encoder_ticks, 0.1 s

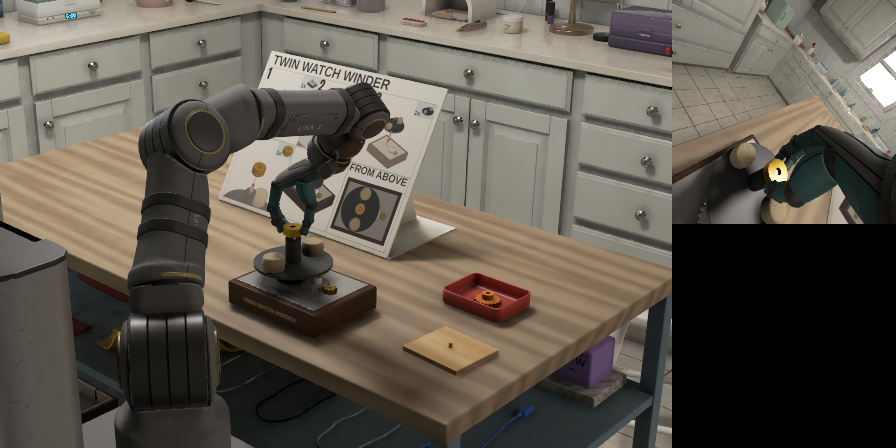R joints 130 -39 124 77 67 93 -110, 472 211 127, 0 0 -100, -22 97 0, 22, tips 12 22 104, 20 57 105, 5 56 104. Torso joints 475. Base. Camera -614 -857 732, 69 62 -37, 67 -74 0
3524,1608,3458,2925,2806,3101,798,22,12,22,104,20,57,105,5,56,104,475,0,0,2048

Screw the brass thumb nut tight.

3292,1721,3302,3147,2801,2814,1073,6,16,54,91,18,42,100,4,42,98,475,0,0,2048
